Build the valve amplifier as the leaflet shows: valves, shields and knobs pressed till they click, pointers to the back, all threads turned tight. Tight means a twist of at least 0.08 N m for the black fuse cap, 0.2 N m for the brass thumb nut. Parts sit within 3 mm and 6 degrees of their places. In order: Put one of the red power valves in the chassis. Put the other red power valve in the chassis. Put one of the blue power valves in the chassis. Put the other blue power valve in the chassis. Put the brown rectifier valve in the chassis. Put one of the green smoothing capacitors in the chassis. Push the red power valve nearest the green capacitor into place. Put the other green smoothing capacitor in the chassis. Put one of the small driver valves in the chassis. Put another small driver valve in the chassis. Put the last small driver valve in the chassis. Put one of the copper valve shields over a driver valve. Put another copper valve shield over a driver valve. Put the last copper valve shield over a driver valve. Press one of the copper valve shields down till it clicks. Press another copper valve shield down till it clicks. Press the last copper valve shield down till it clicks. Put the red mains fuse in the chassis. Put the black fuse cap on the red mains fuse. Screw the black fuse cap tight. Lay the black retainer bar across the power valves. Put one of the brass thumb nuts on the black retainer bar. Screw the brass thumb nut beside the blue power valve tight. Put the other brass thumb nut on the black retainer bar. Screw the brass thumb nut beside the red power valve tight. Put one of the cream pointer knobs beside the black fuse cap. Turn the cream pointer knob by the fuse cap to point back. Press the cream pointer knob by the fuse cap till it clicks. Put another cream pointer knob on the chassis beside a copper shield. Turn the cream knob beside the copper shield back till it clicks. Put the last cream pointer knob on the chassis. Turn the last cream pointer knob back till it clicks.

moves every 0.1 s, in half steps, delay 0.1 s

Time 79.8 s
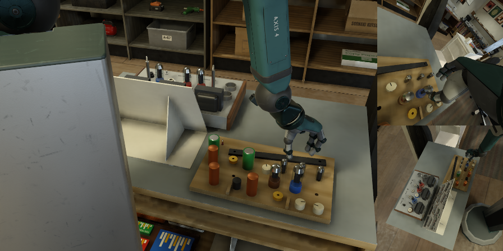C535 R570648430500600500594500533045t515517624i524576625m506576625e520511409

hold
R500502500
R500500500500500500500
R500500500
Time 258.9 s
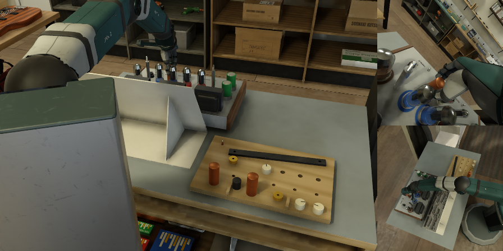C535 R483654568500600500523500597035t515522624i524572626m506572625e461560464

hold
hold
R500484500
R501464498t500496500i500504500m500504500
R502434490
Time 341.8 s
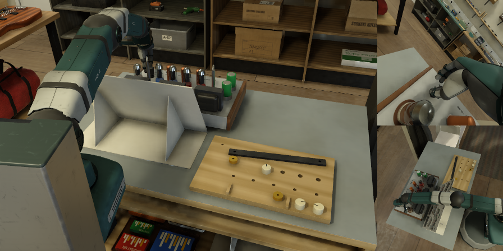C535 R459658581500600500514500599026t518527625i523568625m507568625e447576469

R510502487t498497500
R519502493500502500500
R520502494500504500500m499494498
R520502494m499492498
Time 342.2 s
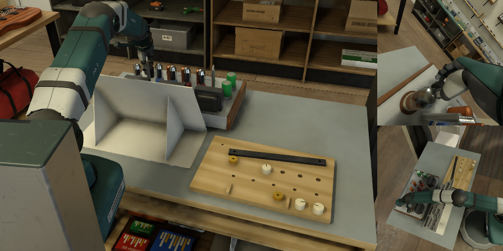C535 R460658577501600501515499599030t516526624i523568625m507574627e447571468

R520502494497504501500m499491498
R521502492m499491497
R520502490i500495499m499492498
R520502490500502500500i499493499
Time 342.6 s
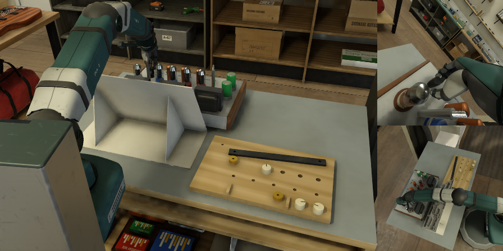C535 R464658577500600500517500599030t516526624i524574626m506568625e449571467

R520502494500504500500i499490498m500502501
R517502506i499489498m501504501
R508502530i499490498m501504501
R502502547
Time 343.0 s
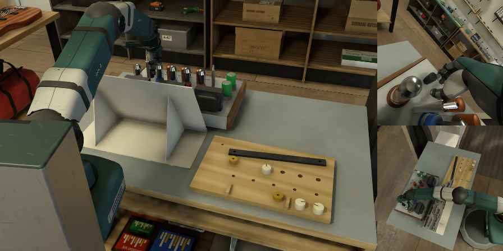C535 R468658576500600500519500598027t516525624i524568625m506566625e450571467

R497502536500498500500i500501500
R491500514i500504501m500501500
R483498494500498500500i500505501
R475500486500496500500
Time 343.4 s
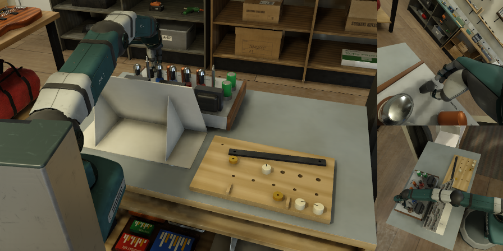C535 R467658583500600500518500598028t514524624i524565625m507568625e450583470

R470500493
R469498505502496501500t505502500
R476500522t505504500
R486500529500498500500t505506500
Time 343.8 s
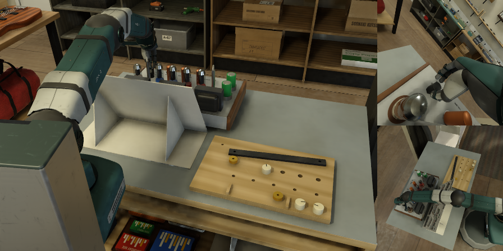C535 R462658582500600500515500599032t513521625i523568625m507568625e448579470

R494500522t502508499
R503500508t500508499
Rt498506499
hold
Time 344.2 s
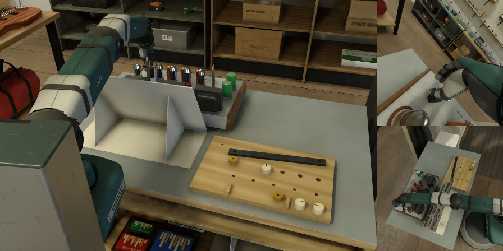C535 R460658586500600500514500599028t519526625i523568625m507568625e447587471

R502500496t495502499
R497500474
R491498452t494500500
R493498453t494497500
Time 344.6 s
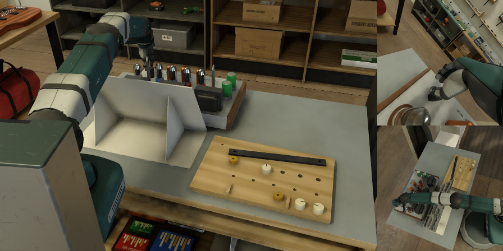C535 R460659584500600500514500599023t519530623i523568625m507568625e447582470

R501498470t497497500
R509502486t500497501
R514502493498502499500t502498501m499495499
R518502495m499493499
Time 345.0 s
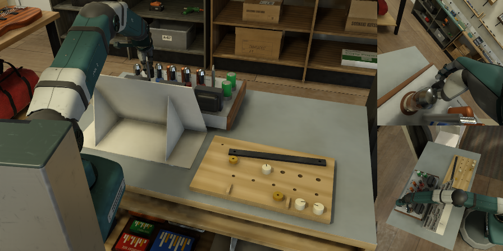C535 R460658577501600501514499599029t513527624i523568625m507574626e447571468

R520504494499504502500m499491498
R520502494m499490498
R521502492498504499500
R520502490i500495500m500492498
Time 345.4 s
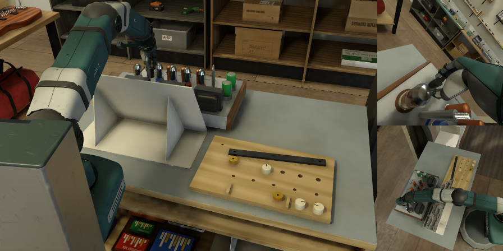C535 R463658577500600501516499599031t515526625i524572626m506570626e448571467

R518502489500504500500
R519502493i499491499m500502500
R517502506i498489498m500505501
R510502531i498490498
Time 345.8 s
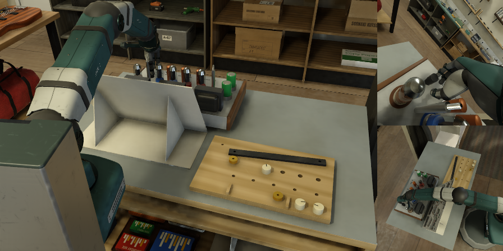C535 R467658576500600501519499598028t515526625i525573626m506564624e450570467

R502502547i499494499
R497502536i500501500
R491500514500498500500i501504501
R483496494
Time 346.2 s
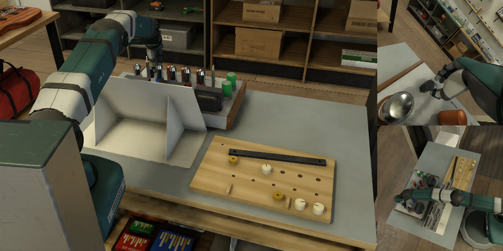C535 R468659582500600500518500598025t515525625i523563625m506568625e450583470

R475498486500496500500
R468498492500496500500i500501500
R469500505500496500500t505502500
R476500522t506503499
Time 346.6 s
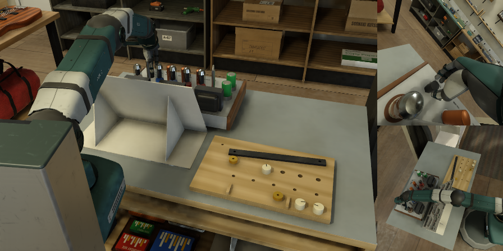C535 R464658581500600500516500599030t511523625i524568626m506568625e449579469

R486500526500498500500t505506499
R489500495t503508498
R492498461t500508499
R495496454t499503499
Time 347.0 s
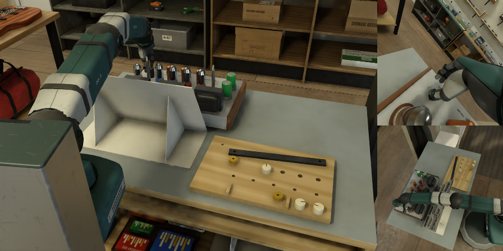C535 R459659584500600499514501599029t518525624i524568625m506568625e447582470

R501500470t498499500
R510502487500502500500t498498501
R517502492t498498501m500495499
R520502494497504501500m500493499
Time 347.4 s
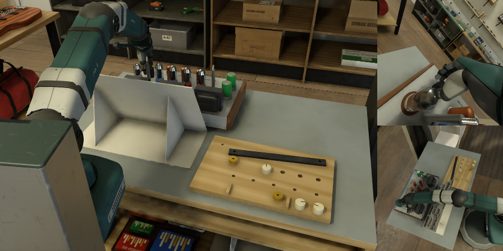C535 R459658578500600501514499599029t516526624i524568625m507573626e447571468

R522502495m500491498
R520502494m499490498
R519502491500502500500m499491497
R520502490500504500500i499495499
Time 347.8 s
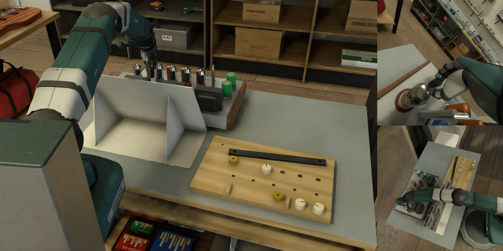C535 R463658577500600500516500599031t515525625i525572626m507570626e448571468

R520502490i498493499
R520502496i498490499m500502501
R517502506500502500500i498489498m501504501
R509502528i499490498
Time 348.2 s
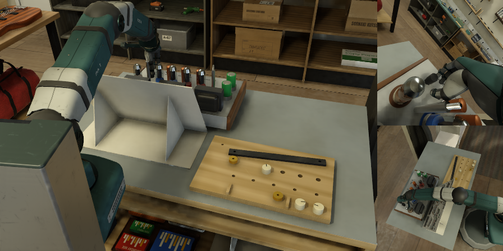C535 R467658576501600500518500598028t515525625i524572626m506564624e450571467

R502500547m500502501
R496502538500498500500i501502501
R491500515500498500500i501505501
R483498494500498500500
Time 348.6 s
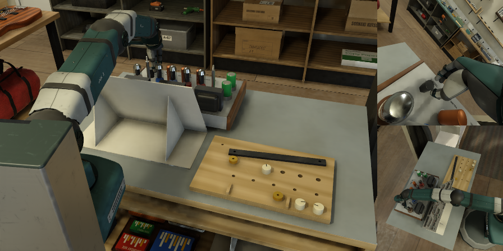C535 R468659583500600500518500598026t515525625i523564625m506568625e450583470

R476500485500498500500
R470498493500496500500t504501500
R469498505500496500500t506502500
R476500522500496500500
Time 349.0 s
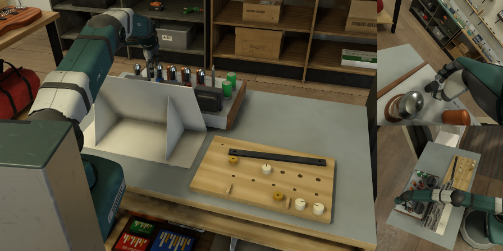C535 R464659581500600500516500599030t511523625i524568625m506568626e449579470

R484500526t506506499
R489500495t503509499
R492500461t501508499
R495496454t498502500
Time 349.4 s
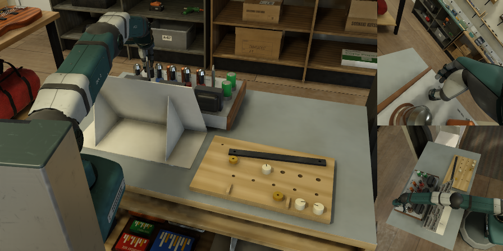C535 R459659584500600499514501599028t518525624i524568625m506568626e447582470

R501498470t497499500
R510502487500502500500t497498500
R519502493m500495498
R522502495498504499500m500493498
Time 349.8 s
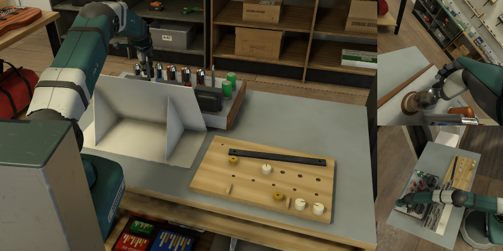C535 R459658578500600501514499599029t516526624i524568625m507573627e447571468

R522502495m499491497
R515502496m499490497
Rm499490497
Rm499490497
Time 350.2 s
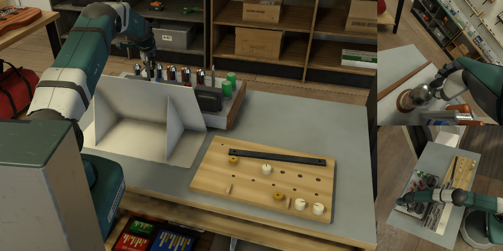C535 R462659577501600500516500599031t515526624i525570626m507573626e448571468

R507500494m499489497
Ri498498499
R507500494i498497499m499488496
R514500493499502502500
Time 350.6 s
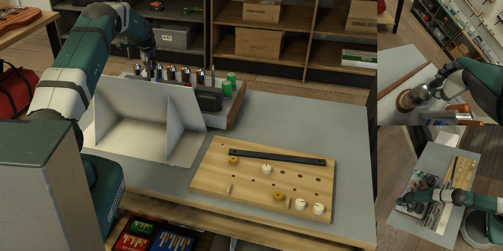C535 R462659577501600500516500599030t515526624i525570626m507572626e448571468

R519500491499504502500i499496500m499487496
R526500488
R524500487500504500500i498493499
R520500494i498490498m500498499
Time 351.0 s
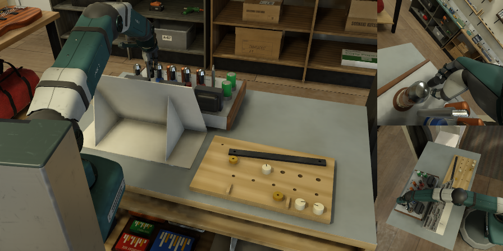C535 R465659577500600500517500599028t515526624i525574627m506562623e449571467

R517502506i498488497m501507502
R512502530i499489498m501508503
R505500546m501507502
R497502536i501502501m500503501
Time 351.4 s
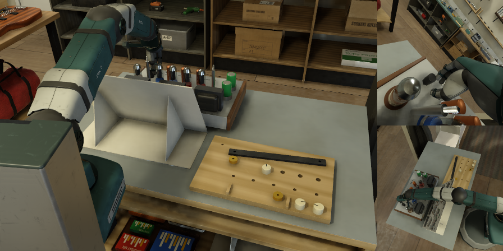C535 R468658578500600500519500598024t515526624i523564624m506565624e451575468

R491500514500498500500i501505501
R485496495i501505501
R475498486500498500500
R468500492500496500500t504500500
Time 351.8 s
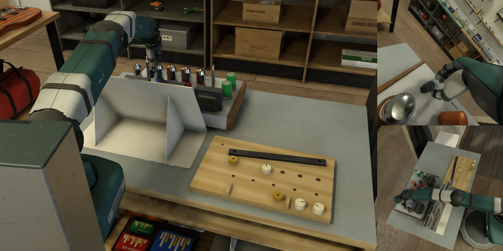C535 R467659582500600500517500598028t512525624i524567625m506568625e450582470

R467500505500496500500
R476500522500496500500t507503500
R486500526t506505500
R489500495t503508499
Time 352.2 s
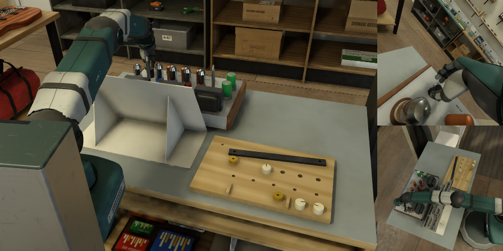C535 R461659583500600499514501599033t515520625i524568625m506568625e447582470

R492500461t501508499
R495496454t498503499
R503498470t497499500
R510502487500502500500
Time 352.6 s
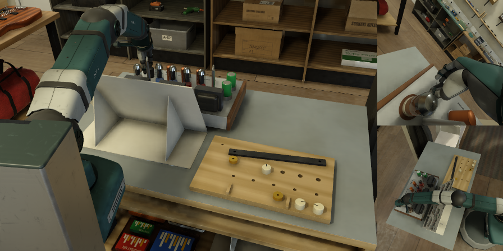C535 R459658578500600500514500599027t518528624i524568625m506570626e447573468

R517502492m500495499
R520500494m499493498
R522502495497504501500m499491498
R523502493m499490497
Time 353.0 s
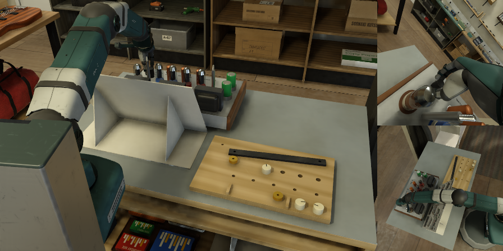C535 R461658577501600501515499599031t516526624i524568625m507574627e447571468

R523502493500504500500m499490497
R525500489500504500500
R526500488i498494499m500492498
R522500495m500499500
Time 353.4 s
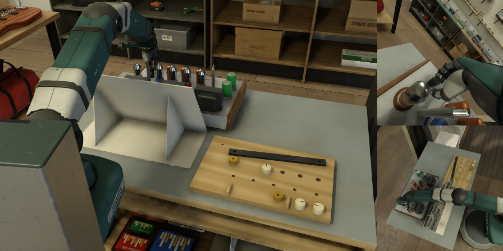C535 R464659576500600500517500599030t516526624i526575626m506566624e449571467

R519502507500502500500i497489498m500504501
R511502529i498490498
R504500548i499496499m500504501
R497502536i501502500
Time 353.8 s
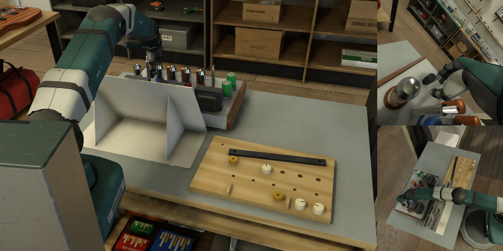C535 R468658578500600500519500598025t516526624i523565625m506566624e451575468

R491500514500498500500i501504501
R483496494
R475500486500496500500
R468500492500496500500
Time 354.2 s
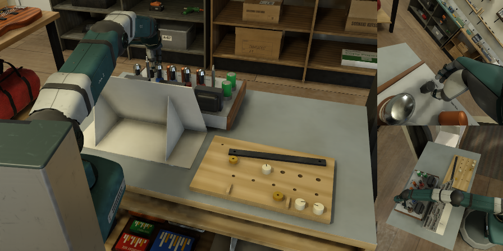C535 R467659582500600500518500598028t512525624i523568625m506568625e450582470

R467500505500496500500t506500500
R475498521t507502500
R486500526500498500500t506505500
R489500495t504508499
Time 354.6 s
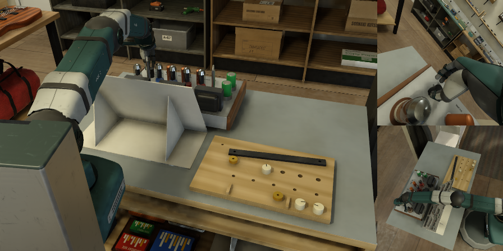C535 R461659583500600500515500599034t515520625i524568625m506568625e447581470

R492500461t501508499
R497496454t499504499
R503500470t497499500
R510502487
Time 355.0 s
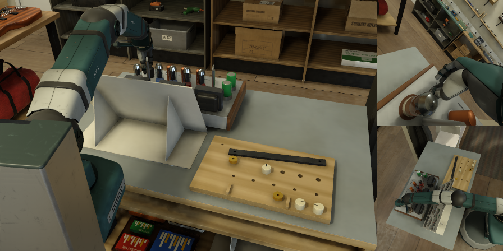C535 R459658579500600500514500599027t518528624i524568625m506570625e447573468

R517502492499502502500m500495499
R520502494499504502500m500493499
R522502495m500491498
R523502493498504499500m499490498
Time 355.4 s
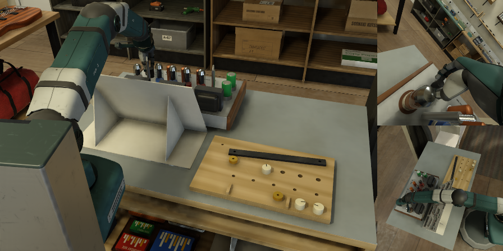C535 R461659577500600500515499599031t516526624i524568625m507575627e448571468

R521500492m499490497
R523500489500504500500i499496499
R526500488i498494499m500492497
R522500495i498491498m500498499
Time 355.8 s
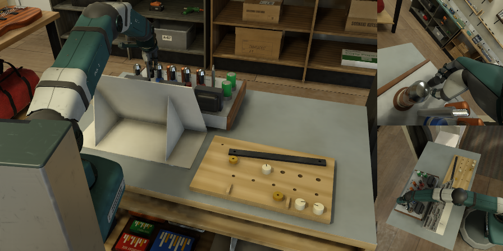C535 R464659576500600500517500599030t516526624i525575626m506565624e449571467

R519502502497502501500i498488498m500504501
R509502504i499490498m500505502
R501500503i499494499
Rm500502501
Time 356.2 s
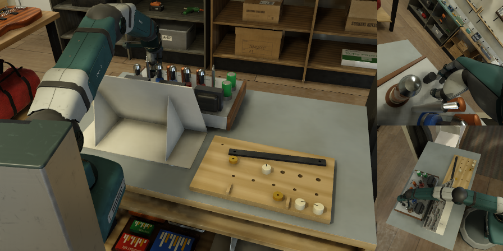C535 R468659576500600499519501598025t516526624i523566625m506566625e451572467

Ri500499500
hold
R504500500i501500500
R510500498t499505500i501501500m500494500
R512498499502502501500m500498499
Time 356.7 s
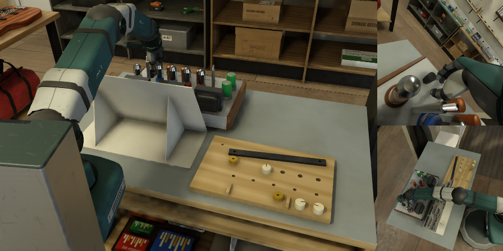C535 R469659576500600499519501598026t516526624i524565625m506568625e451572467

R512498499t501515496i499494499m500493497
R509498500500502500500t500503500i500497501m500495500
R503500499t500501501i500492501m500497501
R487500500500498500500i500498501m500498501
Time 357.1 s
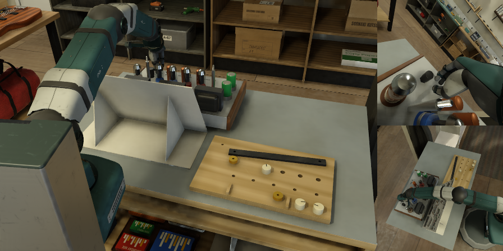C535 R470659576500600500520500598012t516535623i524562625m506561625e451572467

R472500503500496500500t500502501i500496500m500496501
R472500503500496500500t500505499i500496499m500497499
R476500500500496500500t502520493i499488496m500491496
R475500497t504531485i498483493m499486492
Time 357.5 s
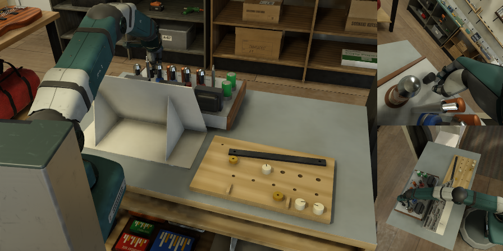C535 R468659576500600500519500598005t515537624i523558626m506557625e450572467

R476500495t503521490i498487495m499490495
R474500494t501509496i499489496m500496498
R474500494t499499500i499492497m500501501
R474500494t498486505i501500500m501507504
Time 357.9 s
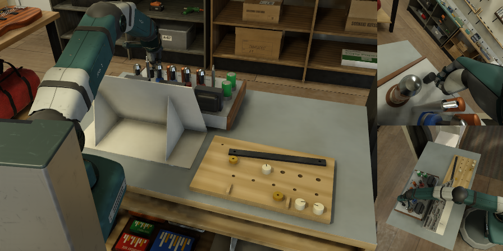C535 R468658576500600500519500598000t517550619i522557626m505550621e450571467

R473502492
hold
R477502498i502495498m500502501
Ri502492498
